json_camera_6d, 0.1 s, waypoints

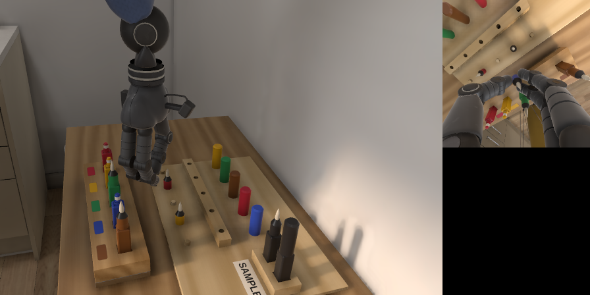R -136 44 731, -6 88 48, -35 43 -83, 8, tips 0 -19 175, 15 12 178, -15 12 177. Camera 517, 6 -88 -47
{"arm": {"position": [-0.136, 0.044, 0.731], "rotation": [0.933, 0.219, -0.284, -0.354, 0.430, -0.831], "gripper": 0.008, "thumb": [0.000, -0.019, 0.175], "index": [0.015, 0.012, 0.178], "middle": [-0.015, 0.012, 0.177]}}

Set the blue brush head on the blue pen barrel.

{"arm": {"position": [-0.156, 0.035, 0.695], "rotation": [0.967, -0.067, 0.247, 0.248, 0.474, -0.845], "gripper": 0.004, "thumb": [0.000, -0.017, 0.174], "index": [0.015, 0.011, 0.178], "middle": [-0.015, 0.010, 0.176]}}
